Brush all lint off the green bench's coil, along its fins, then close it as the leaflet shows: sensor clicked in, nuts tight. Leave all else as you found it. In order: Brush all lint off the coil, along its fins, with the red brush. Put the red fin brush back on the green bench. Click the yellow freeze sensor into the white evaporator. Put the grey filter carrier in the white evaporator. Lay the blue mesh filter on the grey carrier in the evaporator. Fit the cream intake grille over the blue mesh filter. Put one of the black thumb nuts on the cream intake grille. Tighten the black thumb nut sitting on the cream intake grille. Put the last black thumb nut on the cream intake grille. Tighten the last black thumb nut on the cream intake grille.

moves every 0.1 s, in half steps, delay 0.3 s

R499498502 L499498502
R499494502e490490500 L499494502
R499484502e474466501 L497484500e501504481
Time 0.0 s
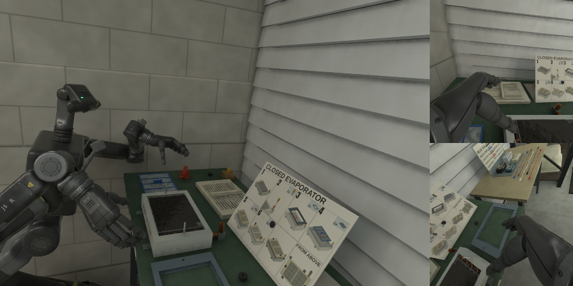C516 R458597400553561559553530421096t515488623i521606624m504606625r487607622l472604602e367614367 L466599527558567454424525441096t515512623i521394624m504394625r487393622l472396602e402623593

R496470502e463442500 L497470500e498502472
R494460501e461426499 L497458500e493492468
R497450500501500498500e466418495 L496448502501500498500e491478469
R499442502e474414496 L498442503e492472470
R500444503e479422495 L500448503e492468474
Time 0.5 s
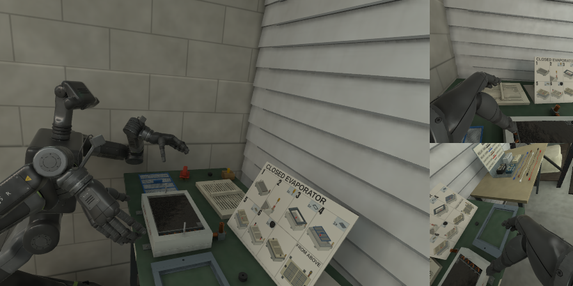C516 R457592400553561559553530421096t515488623i521606624m504606625r487607622l472604602e361604367 L466593526558567454424526441096t515512623i521394624m504394625r487393622l472396602e402622589

R500452503e485432494 L502456504e490468480
R500456503e486436495 L500458503e488470482
R500454503e486436495 L500456503e490468480
R500456503e489438495 L500458503e488468482
R502454504e491436496 L502458504e490466483
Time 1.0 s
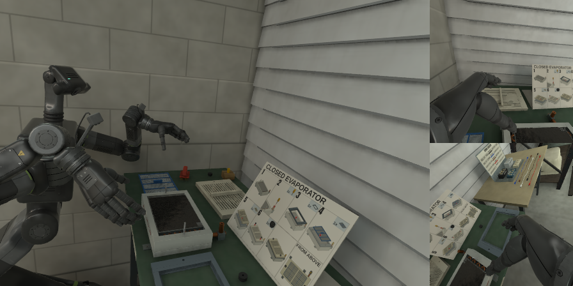C516 R457579400553561559554530421096t515488623i521606624m504606625r487607622l472604602e356584366 L466580526558567454424526441096t515512623i521394624m504394625r487393622l472396602e400614583

R502456504e491436496 L503456502e492466484
R502456504e491438496 L503458502e493466483
R502458504e492440497 L502460504e492468484
R502456504e492436497 L502458504e493466483
R502452504e491434499 L502456504e495466479
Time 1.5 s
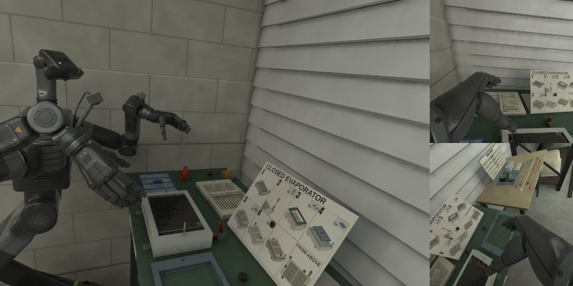C516 R457568400553561559554530421096t515488623i521606624m504606625r487607622l472604602e353568365 L466569526558567454424526441096t515512623i521394624m504394625r487393622l472396602e397605579

R502454504499500502500e490434500 L502458504499500502500e495466479
R502454504e492432501 L502458504e496468478
R502460504e488434503 L502462504e496472475
R502466504e485438504 L502468504e493478475
R502480504e486452505 L500482503e493492475
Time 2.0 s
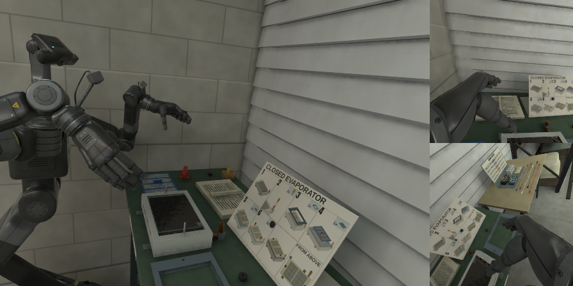C516 R457557400552561559553530421096t515488623i521606624m504606625r487607622l472604602e351551364 L466558526558567454423526441096t515512623i521394624m504394625r487393622l472396602e395597574

Re489472505 Le498502479
L500498503
hold
hold
R500496503
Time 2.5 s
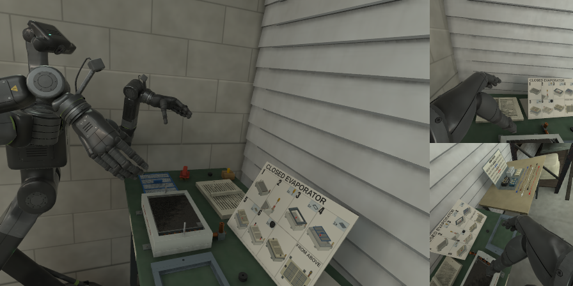C516 R458553400552561559553530421096t515488623i521606624m504606625r487607622l472604602e349540365 L466554527558567454423526441096t515512623i521394624m504394625r487393622l472396602e394595569

hold
L502486511e505484511
L503468520e509462529
L507442532e511432553
L508424543e509406570
L508412550e501388577
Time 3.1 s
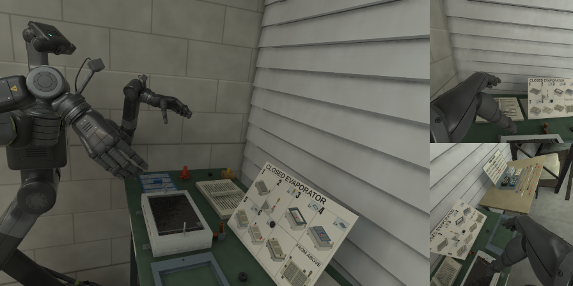C516 R458552400552561559553530421096t515488623i521606624m504606625r487607622l472604602e349540365 L466552527558567454424526441096t515512623i521394624m504394625r487393622l472396602e395592572

L510408551e492384573
L510404551e491394553
L510404551e497416525
L508404550e503428507
L508404550e500430503
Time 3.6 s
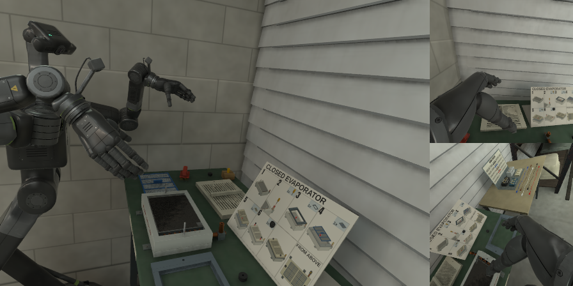C516 R458552400553561559553530421096t515488623i521606624m504606625r487607622l472604602e349541365 L468532538558567454424526441096t515512623i521394624m504394625r487393622l472396602e395566589

L509408553
L509404553
L510410551
L509412549e486420499
L506428539e480428503
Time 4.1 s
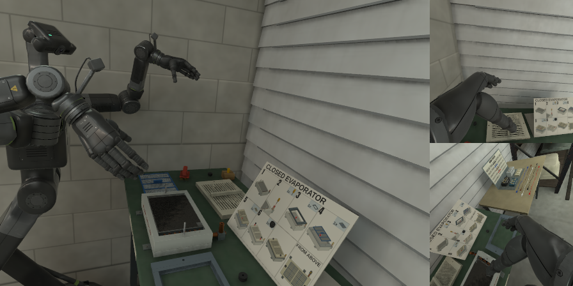C516 R458552400552561559553530421096t515488623i521606624m504606625r487607622l472604602e349540365 L470508550558567454423525441096t515512623i521394624m504394625r487393622l472396602e395547590

L504444532e482446502
L503468520
L502486511
hold
hold
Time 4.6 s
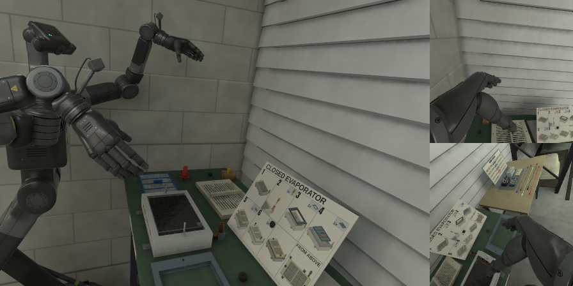C516 R458552400553561559553530421096t515488623i521606624m504606625r487607622l472604602e349541365 L472490560558567454423526441096t515512623i521394624m504394625r487393622l472396602e391532590

L500500503
hold
hold
L499500504
L501500506
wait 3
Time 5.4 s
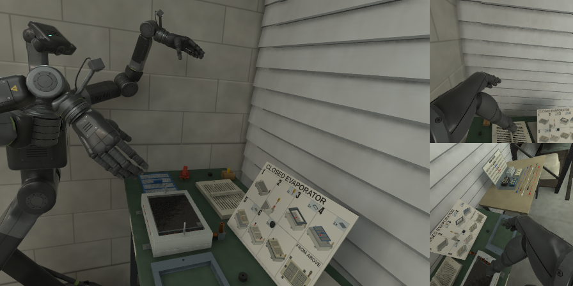C516 R458552400552561559553530421096t515488623i521606624m504606625r487607622l472604602e349541365 L472489561558567454424526441096t515512623i521394624m504394625r487393622l472396602e391532590

hold
B499499503
B497498507
B496496511
B495495513
B495495515
B495496514
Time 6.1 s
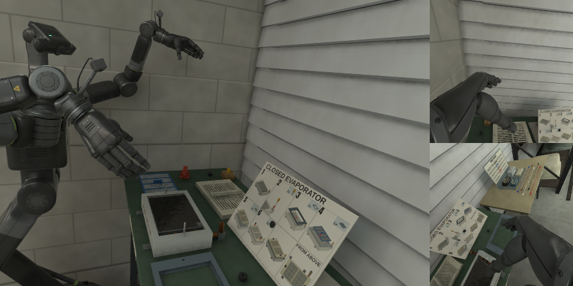C516 R459552401551561560555530422096t515488623i521606624m504606625r487607622l472604602e351541364 L471489562559567455425526439096t515512623i521394624m504394625r487393622l472396602e389532589

B496496512
B497497509
B498498505
hold
hold
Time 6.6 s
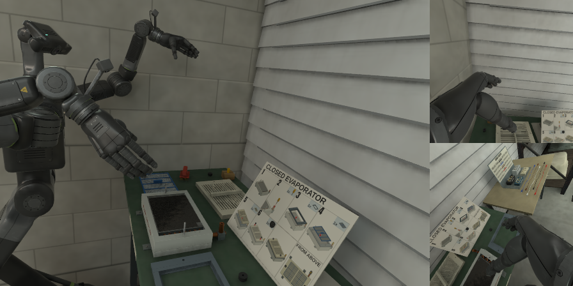C516 R462552403548561562559530425096t515488623i521606624m504606625r487607622l472604602e356541361 L465489564561567458428526436096t515512623i521394624m504394625r487393622l472396602e383532588

hold
hold
hold
hold
hold
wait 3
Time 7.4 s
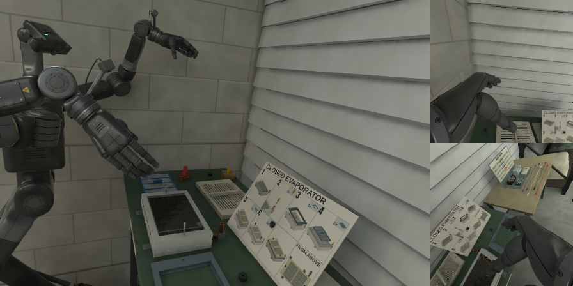C516 R462552403548561563559530425096t515488623i521606624m504606625r487607622l472604602e356541361 L465489564561567458428526436096t515512623i521394624m504394625r487393622l472396602e382532587

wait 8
B500499501
B497492506
B492479514
B488469521
B488467522
B490473518
B495486510
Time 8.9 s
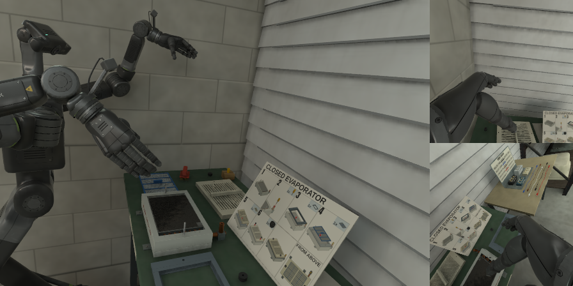C516 R465551403547562563561530426096t515488623i521606624m504606625r487607622l472604602e362541353 L464490565562567460430525433096t515512623i521394624m504394625r487393622l472396602e380532581

B498495510
B497495523
B494489541
B491484555
B489481562
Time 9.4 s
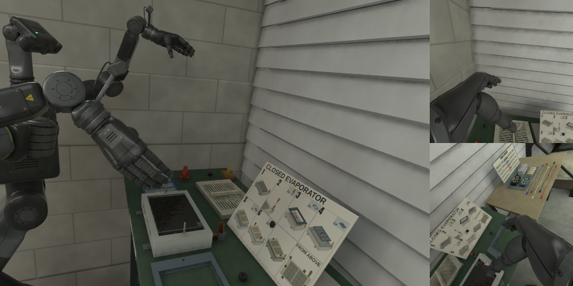C516 R472552397543561567565530430096t515488623i521606624m504606625r487607622l472604602e372540345 L461489557565567464434526430096t515512623i521394624m504394625r487393622l472396602e374532574

B488479563
B489481558
B492486547
B495491532
B498496514
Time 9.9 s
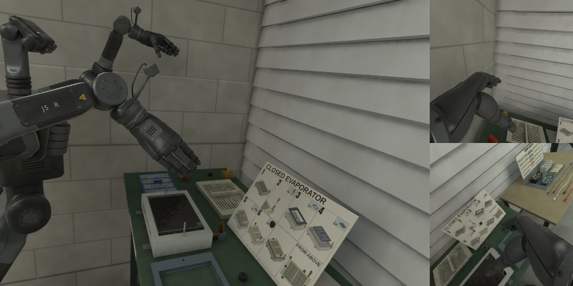C516 R486552413527561574579530446096t515488623i521606624m504606625r487607622l472604602e400541342 L441489567571567479450526417096t515512623i521394624m504394625r487393622l472396602e353532565

hold
hold
hold
hold
hold
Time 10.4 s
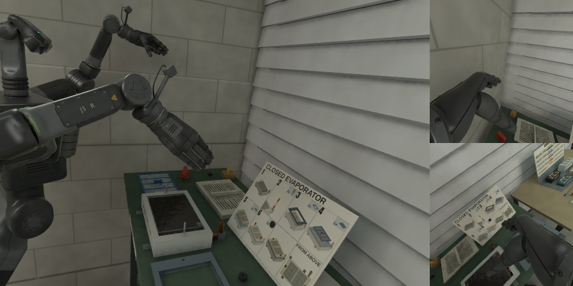C516 R490552422521562576583530452096t515488623i521606624m504606625r487607622l472604602e408541342 L433489573572567484457525413096t515512623i521394624m504394625r487393622l472396602e347532562

hold
hold
hold
hold
hold
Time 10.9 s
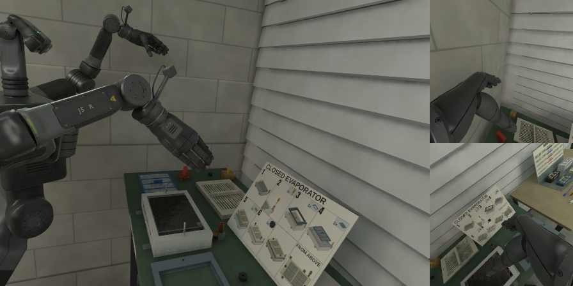C516 R490552421521561576583530452096t515488623i521606624m504606625r487607622l472604602e408541342 L433489572572567484457526413096t515512623i521394624m504394625r487393622l472396602e347532562

hold
Rr500499500
Ri501500500m501500500r500482501l500495503
Ri502500500r501452490l503467506
Ri502500500m502500500r502437461l507440489
Rr502456449l507442460
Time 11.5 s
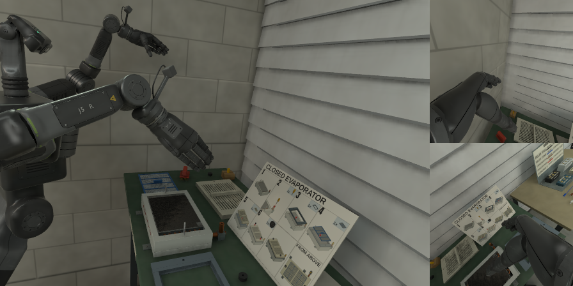C516 R490552421521561576583530452096t515488623i521606624m504606625r487602622l472603603e408541342 L433489572572567484457526413096t515512623i521394624m504394625r487393622l472396602e347532562

Rr501482461l502470454
Rr501498480l500494469
Rl501502489
R499498504t500502501i501495501m500498500r500500495l501501496
R496506522500498500500t500507501i501489501m500492500l501500498e519510501
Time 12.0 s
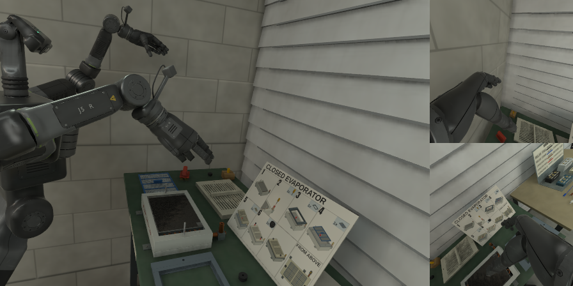C516 R490552421521561576583530452096t515488623i523606624m506606625r490540571l478539564e408541342 L433489572572567484457526413096t515512623i521394624m504394625r487393622l472396602e347532562

R494516545498496499500t500511501i500486501m500488500r500500499e542518503
R493530571497494498500t500512501i500488500m500488500e560510509
R493538591494494498500t500512500i500489500m500488500e575492515
R491542605494492498500t500512500i500489500m500488500
R489544608495490496500t500512500i500495500m500488500
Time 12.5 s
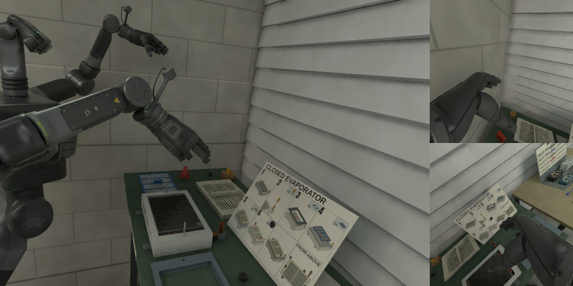C516 R489556428520562576584529454080t515498624i524591626m506595625r490540566l479539559e415543343 L433489572572567484457526413096t515512623i521394624m504394625r487393622l472396602e348532562

R489544608497490498500t500505500i500495500m500495500
R488544605497490498500t500504500m500496500
R488544605495490496500i500498500
R489544608495490496500t501517498i499492499m500491498r500501498l500501499
R489544608495490496500t500502500i500499500m500499500r500501500l500501500
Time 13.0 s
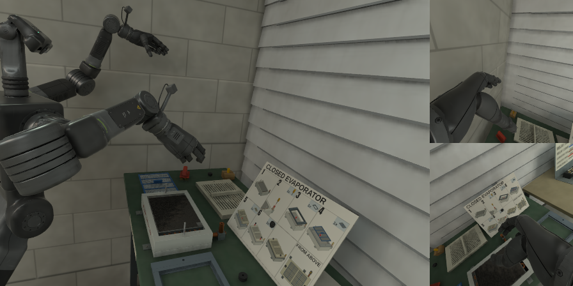C516 R487567455515565575588526460054t515512624i524580626m506582625r490540566l479539559e441541353 L433489572572567484457526413096t515512623i521394624m504394625r487393622l472396602e347532562

R490544606495490496500i500501500l500500501
R487544607495488496500r500500501
R487542604496488495500
R487542604495488494500
R487544604495490494500
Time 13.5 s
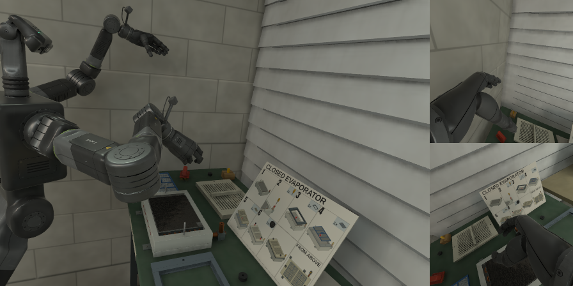C516 R485579482510568573592521467048t515516624i524579625m506579625r490541566l479539560e469557380 L434489572572567484457526413096t515512623i521394624m504394625r487393622l472396602e347532562

R487544604496488495500
R487544604496488495500
R487544604496488495500e505542602
R485542603496488495500e500534596
R487542604497488493500e495532590
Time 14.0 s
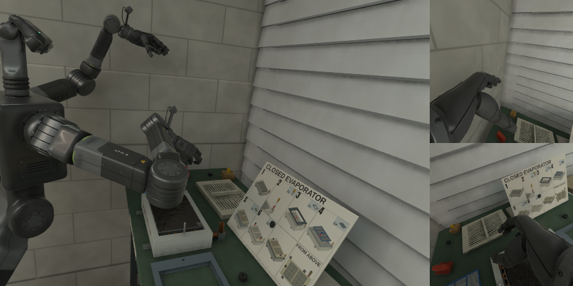C516 R482591508506571571596516476050t515515624i524579625m506579625r490541566l478539560e477575409 L434489572572567484457526413096t515512623i521394624m504394625r487393622l472396602e348532562

R487542604497488493500e489530591
R488542602497490493500e485526590
R489542601497490493500
R490542603497488493500
R490542603497488493500
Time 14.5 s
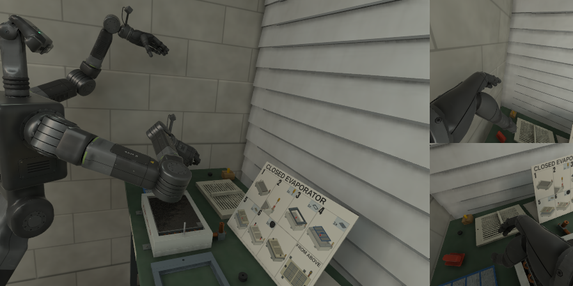C516 R479603535502573568598511486050t515515624i524579625m506579625r490541566l478539560e476583432 L434489572572567484457526413096t515512623i521394624m504394625r487393622l472396602e348532562

R488542602499490494500
R488542602499490494500e462506586
R490542603499490494500e458502586
R491540602499490494500e451502585
R490542599499492494500e444500585
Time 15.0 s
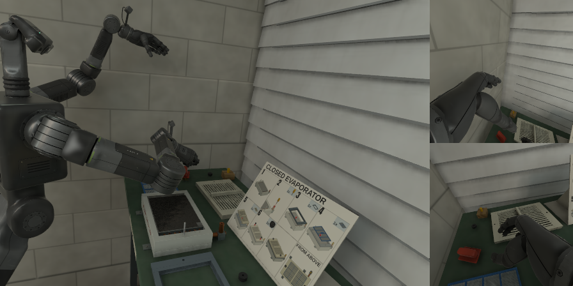C516 R476615561499575566600505495050t515515624i524579625m506579625r490541566l478539560e468587454 L433489572572567484457526413096t515512623i521394624m504394625r487393622l472396602e348532562

R491540595499492494500e442490584
R495530573501494496500e451486568
R497518549
R500508527501498498500
R501502513
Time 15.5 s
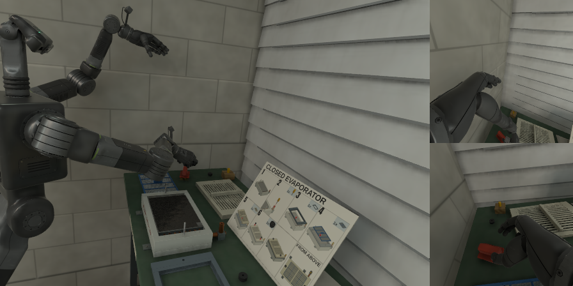C516 R473626586498576565600501503050t515515624i524579625m506579625r490541566l478539560e454586475 L433489573572567484457525413096t515512623i521394624m504394625r487393622l472396602e347532562

R503498502
hold
hold
hold
hold
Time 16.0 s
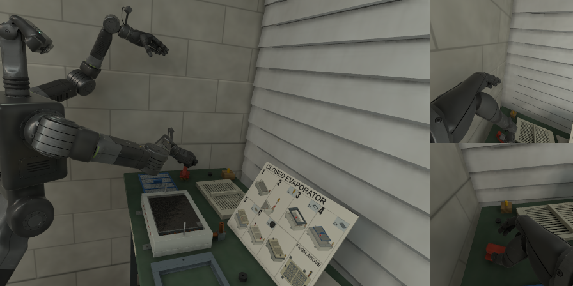C516 R473628590498576565600500504050t515515624i524579625m506579625r490541566l478539560e451585479 L433489572572567484457526413096t515512623i521394624m504394625r487393622l472396602e347532562

hold
R498496496
hold
R498496496
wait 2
R500512500t500503500i500498500m500498500
R498530503t500506500i500495500m500495500
R496544505t500506500
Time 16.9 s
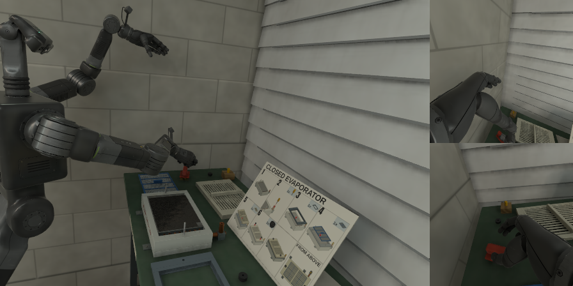C516 R473627590498576565600500504050t515515624i524579625m506579625r490541566l478539560e451585478 L433489572572567484457526413096t515512623i521394624m504394625r487393622l472396602e347532562

R496548505t500505500i500495500m500495500
R498542506t500504500i500495500m500495500
R498532503t500504500i500495500m500495500
R497518500t500504500i500495500m500495500
Rt500504500i500495500m500495500
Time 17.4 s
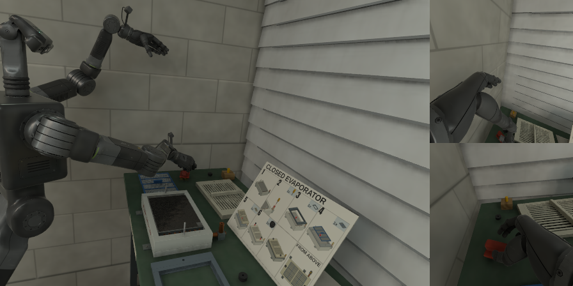C516 R473636591497576565600500504037t515521625i524573625m506574625r490541566l478539560e445589481 L433489573572567484457526413096t515512623i521394624m504394625r487393622l472396602e347532562

Rt500505500i500495500m500495500
R500496497t500505500i500495500m500495500
Rt500505500i500495500m500495500
Rt499500500i500499500m500498500
Rt500510497i499496498m500496498r500500499l500500499
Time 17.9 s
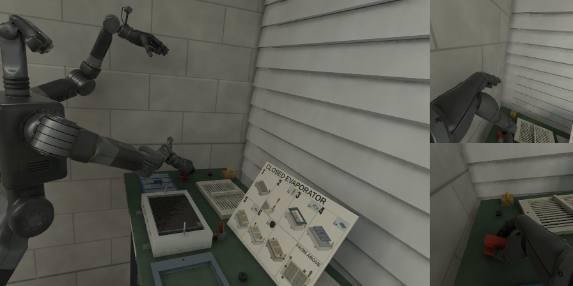C516 R473640592498576565600500504024t516527625i524565625m506566625r490541566l478539560e444590482 L433489572572567484457526413096t515512623i521394624m504394625r487393622l472396602e347532562

Rt501520493i499492497m500492496r500500497l501500497
Rt503527490i498488496m500489495
R500484497500498500500t503525491r500500497l501501497
R499460494i498487496m499488495r500500497l501500497
R502438480502496501500r500500497e546480474
R505426452500494500500r500500497l500500498
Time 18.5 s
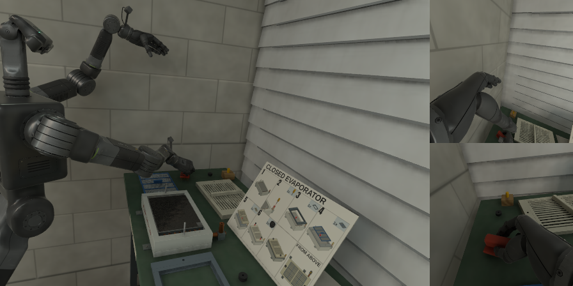C516 R473640592497576565600500504019t515530624i523564625m507564625r490540563l479539557e444589482 L433489573572567484457526413096t515512623i521394624m504394625r487393622l472396602e347532562

R509430423500490500500
R510442401500488500500r500501497l500500498
R511462389500488500500
R510472384500488500500r500501497l500501498e566494385
R511480382500488500500e557488383
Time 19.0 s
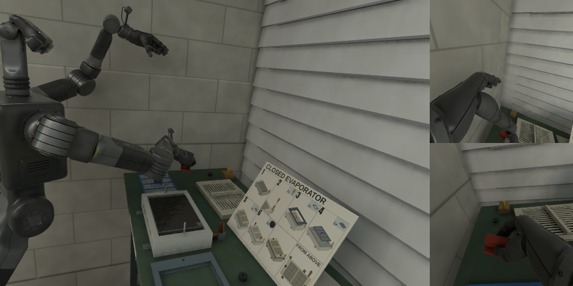C516 R474624579493576565599500510018t515530624i523563625m506564625r490540559l479540554e461587466 L433489573572567484457526413096t515512623i521394624m504394625r487393622l472396602e347532562

R510484384499488502500e547486381
R508488383499488502500r499501499l500501499e536484378
R509488381500486500500e528478375
R510490384500486500500e520472374
R509492381500486500500e511466372
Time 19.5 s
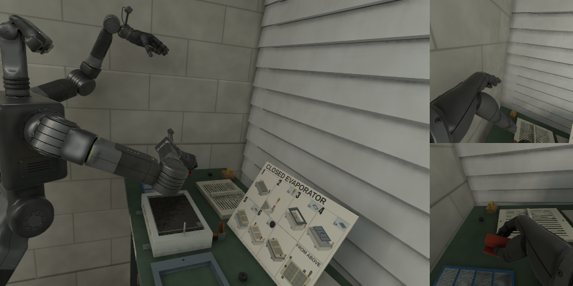C516 R477619550487576564598500520018t515530624i523563625m506564625r490542557l478541552e474584436 L433489572572567484457526413096t515512623i521394624m504394625r487393622l472396602e347532562

R510492384500488500500e501460375
R508496383499488502500e491454375
R509500385499488502500e482450381
R507504387500490500500e475444388
R505510407500492500500e474454410
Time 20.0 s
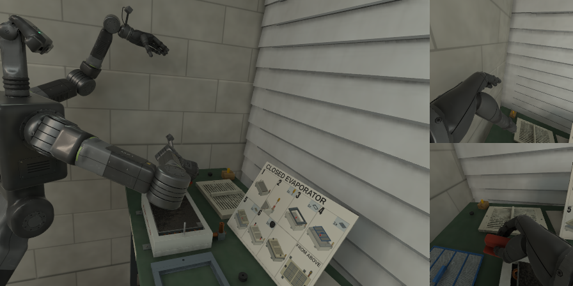C516 R480618520480576563595500530018t515530624i523563625m506564625r490542556l478541551e476575404 L434489572572567484457526413096t515512623i521394624m504394625r487393622l472396602e348532562

R503514438500494500500
R502516467500496500500
R501512486
R499506494
hold
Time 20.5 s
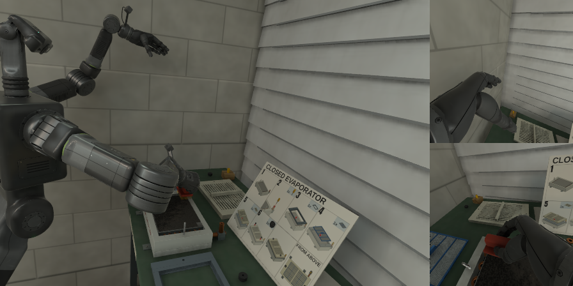C516 R481621500476575561593500537018t515530624i523563625m506564625r490542556l478541551e471566385 L433489572572567484457526413096t515512623i521394624m504394625r487393622l472396602e347532562

hold
R497496498
hold
hold
hold
hold
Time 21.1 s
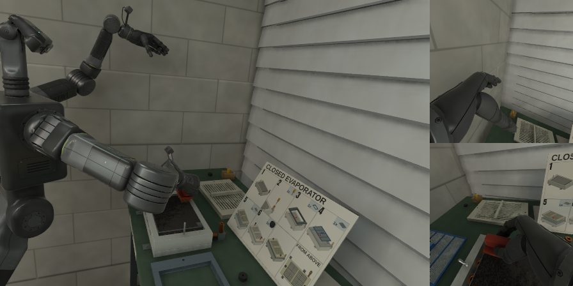C516 R482622499476575561593500537018t515530624i523563625m506564625r490542556l478541551e471566384 L434489572572567484457526413096t515512623i521394624m504394625r487393622l472396602e347532562

hold
R496498502
hold
hold
R497496500
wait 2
R494502498500498500500
R492510497
R492516497
R488518496
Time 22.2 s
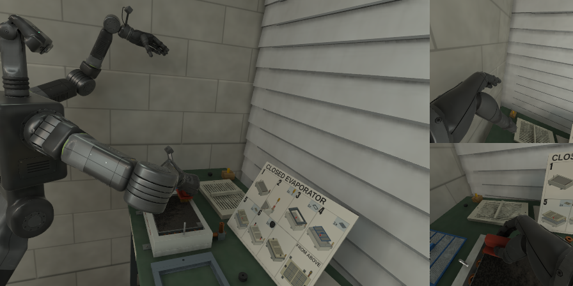C516 R481622499476575561593500537018t515530624i523563625m506564625r490542556l478541551e471566385 L434489572572567484457526413096t515512623i521394624m504394625r487393622l472396602e347532562

R454510482
R416502466
R391500456
R390500458
R413500467
